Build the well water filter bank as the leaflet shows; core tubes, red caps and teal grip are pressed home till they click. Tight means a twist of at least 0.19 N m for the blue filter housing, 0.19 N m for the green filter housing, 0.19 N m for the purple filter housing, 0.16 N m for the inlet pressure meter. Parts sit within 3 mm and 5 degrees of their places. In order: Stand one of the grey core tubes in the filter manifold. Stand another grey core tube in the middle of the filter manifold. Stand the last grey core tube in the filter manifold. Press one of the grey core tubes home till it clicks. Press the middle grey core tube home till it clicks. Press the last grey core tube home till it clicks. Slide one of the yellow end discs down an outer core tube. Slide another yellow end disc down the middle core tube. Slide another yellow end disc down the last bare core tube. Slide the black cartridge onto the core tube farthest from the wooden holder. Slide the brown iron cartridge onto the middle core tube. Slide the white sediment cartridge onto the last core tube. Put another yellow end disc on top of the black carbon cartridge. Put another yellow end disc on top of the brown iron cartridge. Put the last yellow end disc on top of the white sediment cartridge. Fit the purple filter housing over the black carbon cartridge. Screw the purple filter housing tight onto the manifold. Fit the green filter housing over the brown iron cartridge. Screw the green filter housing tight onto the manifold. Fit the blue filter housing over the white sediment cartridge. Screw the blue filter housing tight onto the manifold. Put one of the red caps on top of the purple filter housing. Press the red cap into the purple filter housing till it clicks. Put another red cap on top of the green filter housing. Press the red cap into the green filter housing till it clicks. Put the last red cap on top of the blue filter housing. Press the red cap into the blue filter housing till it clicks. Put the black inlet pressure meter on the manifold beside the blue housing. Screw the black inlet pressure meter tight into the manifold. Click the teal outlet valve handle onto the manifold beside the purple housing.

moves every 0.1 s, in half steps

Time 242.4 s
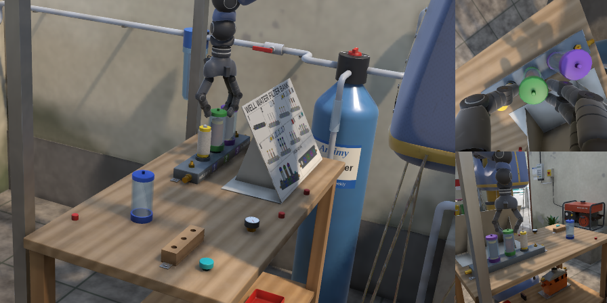C520 R501656760501600500590499543049t500467676i515538678m485538678e594513767

R500496497501604501500e510534508
R503496497500604500500
R503498497500602500500e503528503
R502496496501602501500
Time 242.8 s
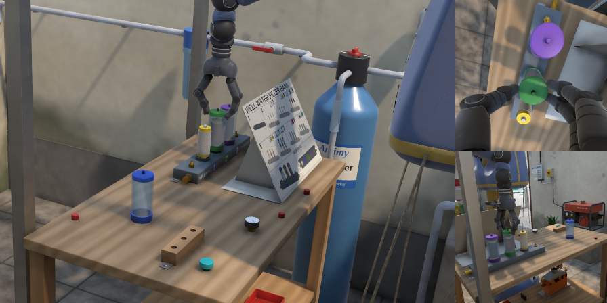C520 R501656761501600500595499469048t500467676i515537678m485538678e597519769

R503498494501602501500
R503498494500600500500
R503498494500596500500
R503498494500590500500e497506500
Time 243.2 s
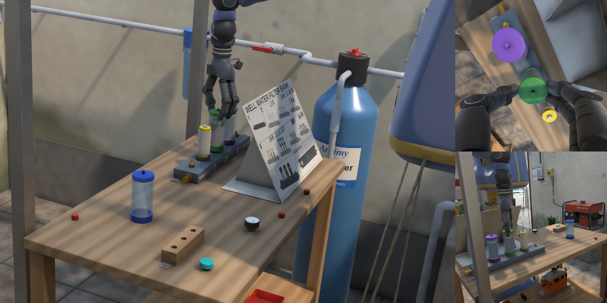C520 R502656761501600500551500414048t500466676i515537678m485537678e599525770

R502498493500588500500
R502498493501592501500
R502498493501596501500
R502498493500598500500
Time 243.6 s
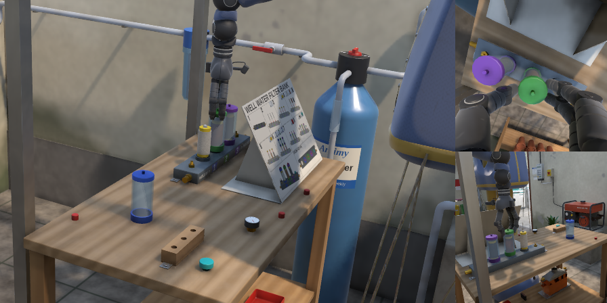C520 R502656761501600501494501400049t500466676i515536678m485537678e601528771

R502498493500598500500i500489498m500487497
R500498492500598500500e499512499
R500498492501598501500
R500498492501598501500
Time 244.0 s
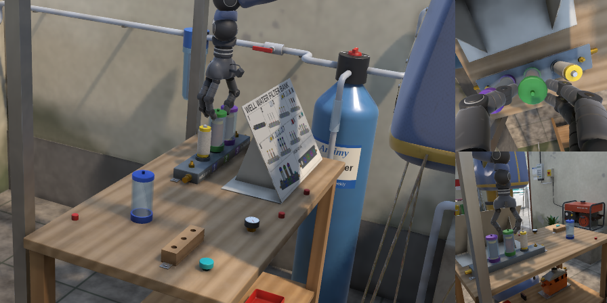C520 R503656761501600501423501436049t500465676i515536678m485537678e602531771

R500498492499598501500
R500498492499598501500e503520500
R500498492500600500500
R499498490500598500500
